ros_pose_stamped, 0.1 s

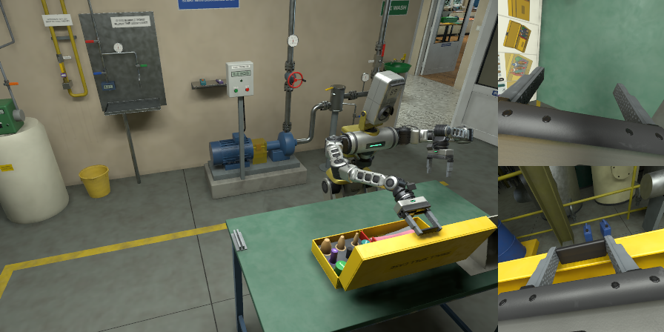R 795 -265 297, 95 0 -31, 0 -100 0, 70. L 381 185 212, 35 -11 -93, -94 -1 -35, 107. Base. Camera 1459 -1076 1037, -84 22 -49, 26 96 -2
right_pose: {position: {x: 0.7950, y: -0.2654, z: 0.2968}, orientation: {x: -0.809, y: -0.002, z: -0.588, w: 0.001}}
right_gripper: {position: 0.0699}
left_pose: {position: {x: 0.3805, y: 0.1853, z: 0.2121}, orientation: {x: -0.691, y: 0.699, z: -0.162, w: 0.087}}
left_gripper: {position: 0.1075}
base: {forward: 0.0000, left: 0.0000, turn_left: 0.000}

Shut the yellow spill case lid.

right_pose: {position: {x: 0.7893, y: -0.2656, z: 0.2988}, orientation: {x: -0.809, y: -0.002, z: -0.588, w: 0.001}}
right_gripper: {position: 0.0649}
left_pose: {position: {x: 0.3805, y: 0.1852, z: 0.2121}, orientation: {x: -0.691, y: 0.699, z: -0.162, w: 0.088}}
